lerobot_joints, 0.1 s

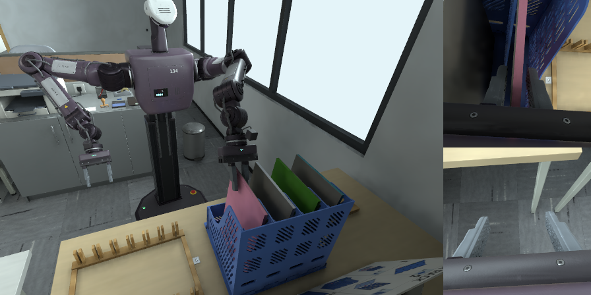R joints 70 119 -122 142 -1 -30 -102, 325 -363 96, 64 -4 -77, -6 -100 0, 70. L joints 109 5 -119 52 -50 10 -40, 755 26 271, 55 -15 -82, -14 -99 9, 24. Torso joints 724. Base. Camera 1183 -281 728, -74 41 -53, 46 89 4
{"right_j1.pos": 70.0, "right_j2.pos": 119.2, "right_j3.pos": -121.9, "right_j4.pos": 142.5, "right_j5.pos": -0.9, "right_j6.pos": -29.7, "right_j7.pos": -102.2, "right_grip.pos": 63, "left_j1.pos": 108.6, "left_j2.pos": 4.9, "left_j3.pos": -118.9, "left_j4.pos": 52.1, "left_j5.pos": -49.5, "left_j6.pos": 10.4, "left_j7.pos": -40.0, "left_grip.pos": 22, "t1.pos": 724.1, "forward.pos": 0.0, "left.pos": 0.0, "turn_left.pos": 0.0}

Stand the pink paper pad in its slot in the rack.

{"right_j1.pos": 69.9, "right_j2.pos": 119.2, "right_j3.pos": -122.0, "right_j4.pos": 142.5, "right_j5.pos": -0.7, "right_j6.pos": -29.7, "right_j7.pos": -102.4, "right_grip.pos": 63, "left_j1.pos": 110.8, "left_j2.pos": 5.9, "left_j3.pos": -120.2, "left_j4.pos": 55.2, "left_j5.pos": -49.0, "left_j6.pos": 11.0, "left_j7.pos": -38.0, "left_grip.pos": 22, "t1.pos": 724.5, "forward.pos": 0.0, "left.pos": 0.0, "turn_left.pos": 0.0}
